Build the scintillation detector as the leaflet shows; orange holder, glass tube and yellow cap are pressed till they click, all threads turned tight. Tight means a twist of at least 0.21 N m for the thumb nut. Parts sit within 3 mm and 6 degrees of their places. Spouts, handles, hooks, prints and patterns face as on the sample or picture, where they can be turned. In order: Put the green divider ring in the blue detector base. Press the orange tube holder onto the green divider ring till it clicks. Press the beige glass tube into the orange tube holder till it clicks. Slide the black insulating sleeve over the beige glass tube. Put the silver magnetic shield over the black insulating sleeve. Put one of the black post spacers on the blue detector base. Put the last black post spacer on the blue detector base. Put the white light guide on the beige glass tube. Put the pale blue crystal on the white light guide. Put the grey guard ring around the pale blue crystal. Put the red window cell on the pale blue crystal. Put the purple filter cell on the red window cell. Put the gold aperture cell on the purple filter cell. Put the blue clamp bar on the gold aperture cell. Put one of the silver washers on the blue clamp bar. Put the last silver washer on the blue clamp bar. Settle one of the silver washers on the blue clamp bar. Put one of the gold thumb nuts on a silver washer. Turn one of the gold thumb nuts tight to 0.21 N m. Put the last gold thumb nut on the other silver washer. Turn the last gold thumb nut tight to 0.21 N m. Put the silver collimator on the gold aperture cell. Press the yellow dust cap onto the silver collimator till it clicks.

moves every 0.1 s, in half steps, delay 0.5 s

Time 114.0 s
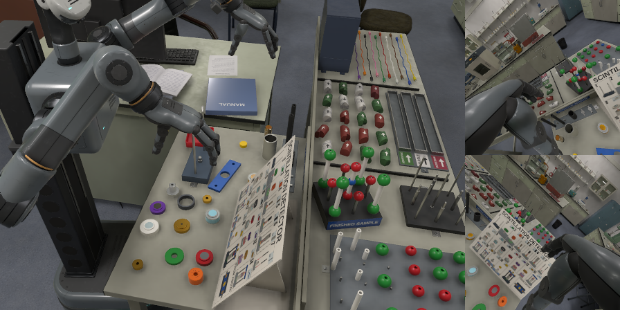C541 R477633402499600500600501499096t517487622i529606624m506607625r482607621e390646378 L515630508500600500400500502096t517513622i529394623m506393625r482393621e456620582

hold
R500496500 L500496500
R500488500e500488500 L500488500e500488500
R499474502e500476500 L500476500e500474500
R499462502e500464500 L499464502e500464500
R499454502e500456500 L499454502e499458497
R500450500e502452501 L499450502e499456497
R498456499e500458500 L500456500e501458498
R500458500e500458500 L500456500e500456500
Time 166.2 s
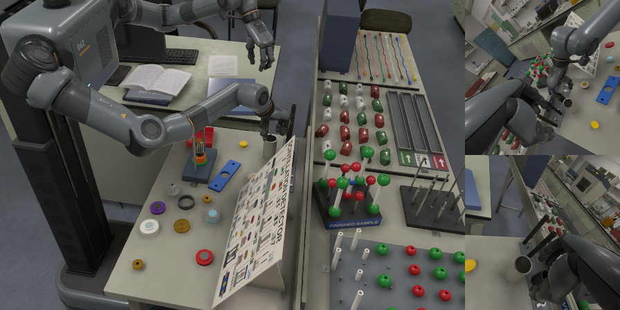C541 R539706509500600500582500557049t517514623i526579625m506580625r487541567e446654440 L526661548500600500437500578036t517479624i526427625m506427625r487460566e437648610

hold
hold
hold
hold
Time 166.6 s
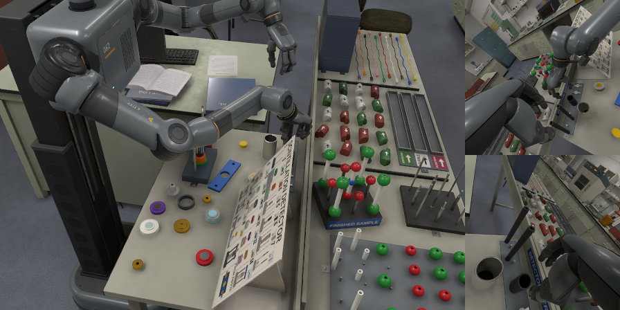C541 R554706506499600500582501557049t517514623i526579625m506580625r487541567e462654436 L541662544500600500437500578036t517479624i526427625m506427625r487460566e455648606

hold
hold
hold
R497522501 B500500500
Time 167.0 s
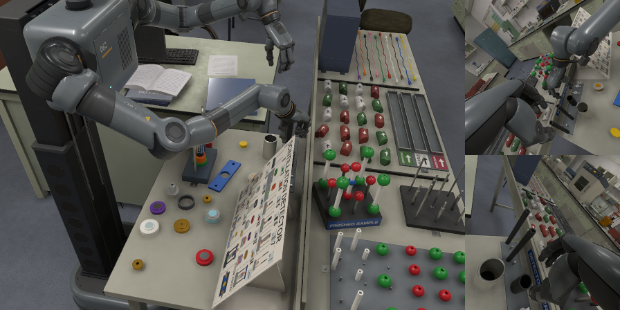C541 R552705506500600500582500557049t517514623i526579625m506580625r487541567e463654436 L539660545501600500437501578036t517479624i526427625m506427625r487460566e455647606

R499546502502498501500
R499556502
R497550501
R496530500
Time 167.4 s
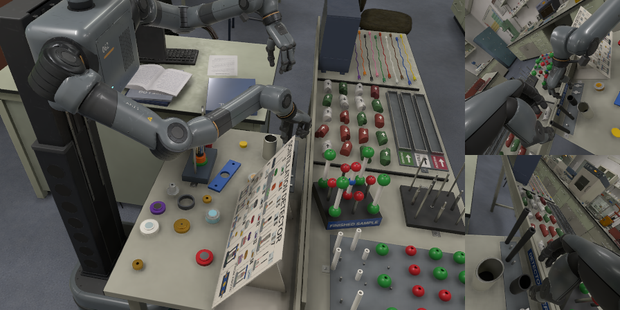C541 R552705506500600500582500557049t517514623i526579625m506580625r487541567e463654437 L540661545500600500437501578036t517479624i526427625m506427625r487460566e455648606

hold
R500500500
hold
hold
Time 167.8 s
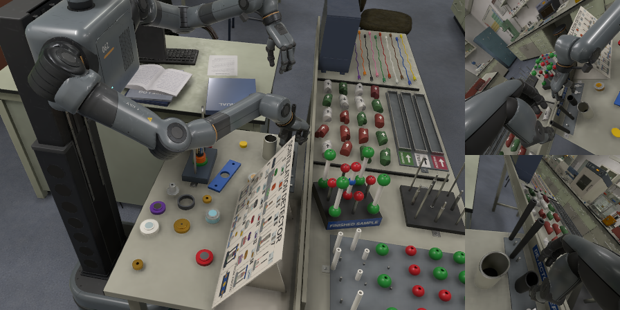C541 R552715507499600500582500558049t517514623i526579625m506580625r487541567e462655439 L540661545500600500437500578036t517479624i526427625m506427625r487460566e455648606

R500506500
R503514499
R501526498
R501534498
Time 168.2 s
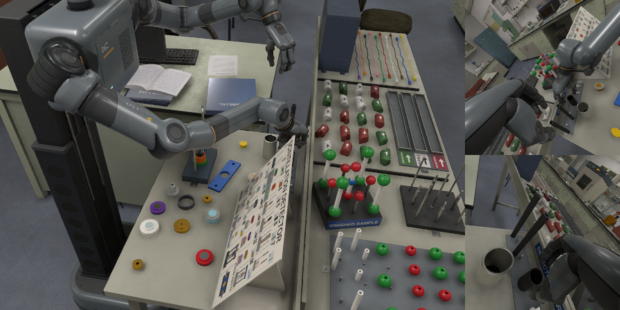C541 R552717507500600500582500558049t517514623i526579625m506580625r487541567e461656440 L539661545500600500437501578036t517479624i526427625m506427625r487460566e455648606

R500536500
R500532500
R500520500
hold
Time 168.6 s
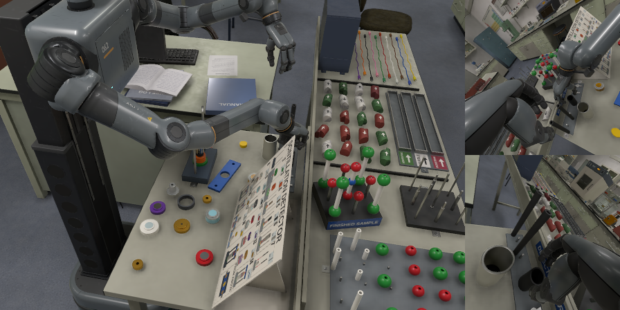C541 R552719507500600500582500558049t517514623i526579625m506580625r487541567e461656441 L539661545500600500437501578036t517479624i526427625m506427625r487460566e455648606

hold
hold
Rt500505500i500495500m500495500
hold
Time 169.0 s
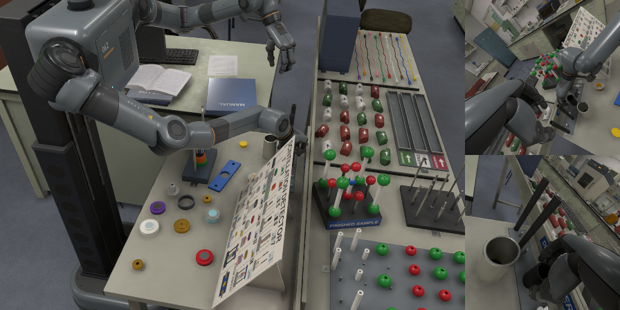C541 R552726506499600500582500558049t517514623i526579625m506580625r487541567e460657444 L540661545500600500437501578036t517479624i526427625m506427625r487460566e455648606

Ri500495500m500495500
Rt500504500i500495500m500495500
Ri500495500m500495500
Rt500503500i500495500m500495500
Rt500504500i500495500m500495500
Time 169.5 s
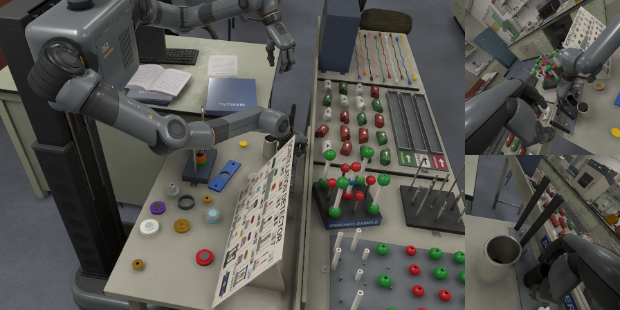C541 R552727507500600500582500558044t517516623i526577625m506578625r487541567e460657445 L540661545500600500437501578036t517479624i526427625m506427625r487460566e455648606

Ri500495500m500495500
Rt500499500i500500499m500495500
Rt500504499i500498499m500499499
Rt501509498i500496499m500498498r500500498
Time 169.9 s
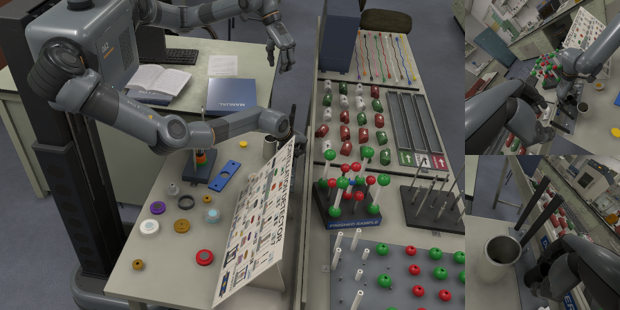C541 R552727507500600500582500558034t517521623i526571625m506571625r487541567e460657445 L540661545500600500437501578036t517479624i526427625m506427625r487460566e455648606

Rt501512498i500495499m500497498r500500497
R497488498t501509499i500496499m500497499
R494468498500502500500i500495499r500500497
R480450494500510500500r500500497
R460440488500520500500m500496499
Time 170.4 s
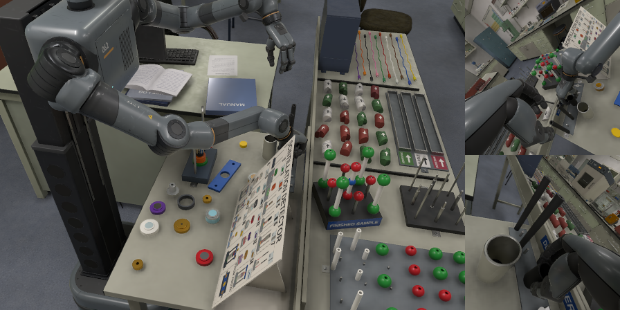C541 R552727507500600500582500558031t517520624i525568624m506567625r487541567e460657445 L540661545500600500437501578036t517479624i526427625m506427625r487460566e455648606

R443436482500528500500t501509498r500500497
R436436480500534500500t501510498i500494499m500495499
R441444481500532500500t501511498r500501497e469524463
R450456485500526500500
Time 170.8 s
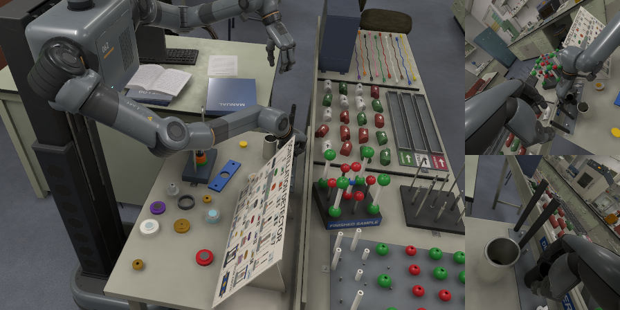C541 R552724506500600500582500557029t517522623i525568624m506568624r487541563e460658442 L540661545500600500437501578036t517479624i526427625m506427625r487460566e455648606

R466470490500518500500m500495498r500501498
hold
R498498499499502502500
R500500500
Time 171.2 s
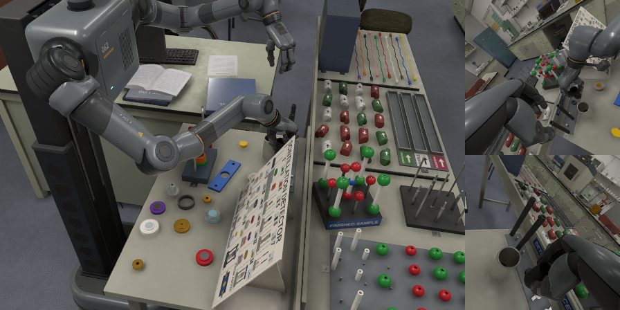C541 R541710503500600501591500541029t517523623i525568625m506568625r487541560e453664431 L540661545500600500437501578036t517479624i526427625m506427625r487460566e455648606

hold
hold
B496500500
B485500500
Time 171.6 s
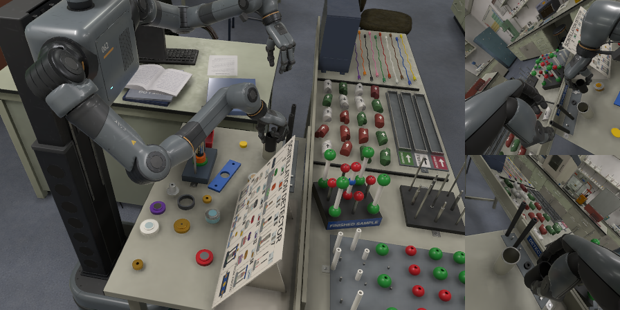C541 R534703501501600501596499528029t517523623i525568625m506568625r487542557e449667427 L539661545500600500437501578036t517479624i526427625m506427625r487460566e455648606

B470500500
B456500499
B446500498
B443500498
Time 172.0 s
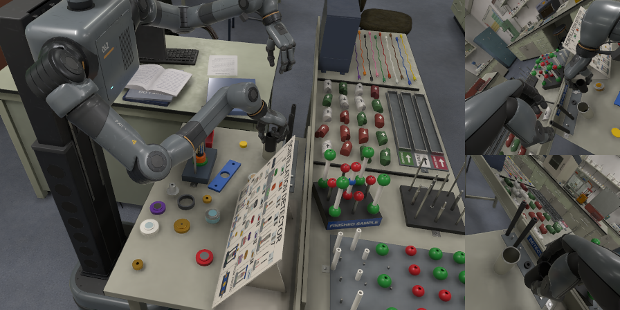C541 R534703501500600501596500528029t517523623i525568625m506568624r487542557e449667428 L540661545500600500437501578036t517479624i526427625m506427625r487460566e455648606

R496498500 B445500498
B452500499
B464500499
B479500499
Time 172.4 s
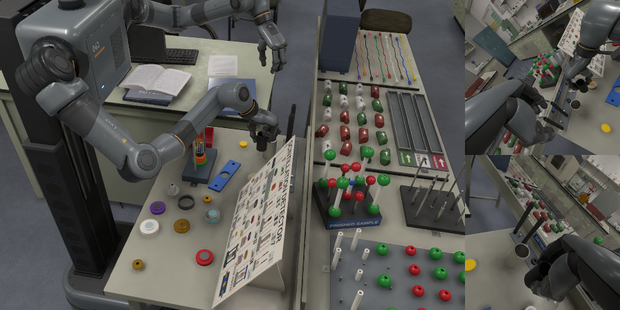C541 R524704504499600501596501528029t517523623i525568625m506568624r487542557e438667430 L530662548500600500437500578036t517479624i526427625m506427625r487460566e443647609

hold
hold
hold
hold
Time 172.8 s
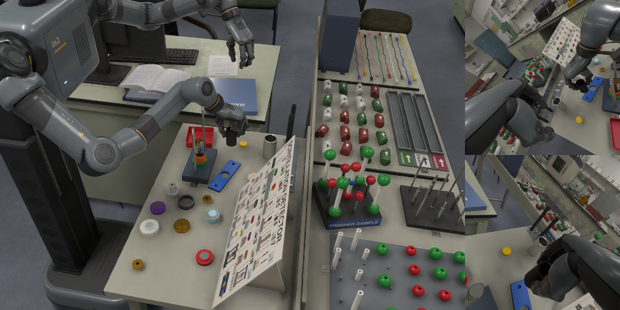C541 R499703508500600501596499528029t517523623i525568625m506568624r487542557e415667434 L504660552501600500437501578036t517479624i526427625m506427625r487460566e420648613

hold
hold
hold
hold
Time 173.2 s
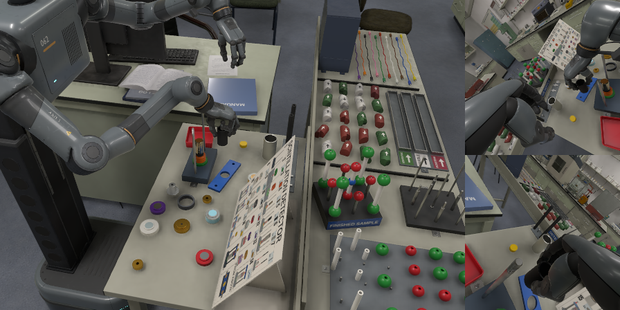C541 R494703508500600501596500527029t517523623i525568625m506568624r487542557e410667435 L500661552501600500437501578036t517479624i526427625m506427625r487460566e415648614

hold
hold
R485482497500506500500
R472466496500512500500
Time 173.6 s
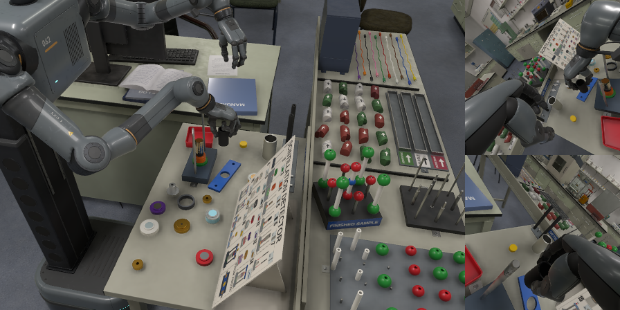C541 R494703508500600501596500528029t517523623i525568625m506568624r487542557e410667435 L500661553500600500437501578036t517479624i526427625m506427625r487460566e415648614

R458450492500518500500
R447442487500524500500
R434456484499526502500
R430480483499524502500
